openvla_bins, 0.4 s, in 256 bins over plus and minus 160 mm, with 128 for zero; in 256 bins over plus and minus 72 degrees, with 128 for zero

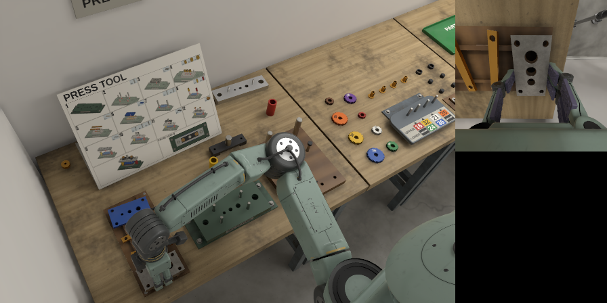R -179 303 1043, -6 57 82, 52 72 -46, 58. Base. Camera 1931, 6 -57 -82

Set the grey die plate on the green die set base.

129 126 126 128 128 128 102 128 128 128
